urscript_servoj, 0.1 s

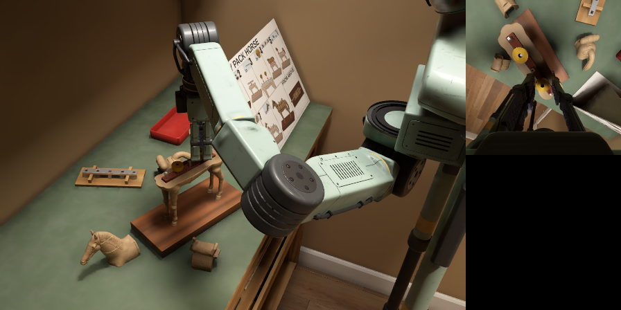R joints -73 107 67 114 65 103 99, 615 81 192, 0 0 -100, 56 -83 0, 32. Torso joints 606. Base. Camera 228 809 792, 31 -74 -60, -91 -41 2
servoj([-1.2723, 1.8618, 1.1665, 1.9918, 1.1276, 1.7988, 1.7204])
rq_move(187)
set_torso([0.606])
set_base([0.000, 0.000, 0.0000])

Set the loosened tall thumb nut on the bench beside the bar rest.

servoj([-1.2706, 1.8577, 1.1682, 1.9933, 1.1315, 1.7999, 2.1899])
rq_move(221)
set_torso([0.608])
set_base([0.000, 0.000, 0.0001])
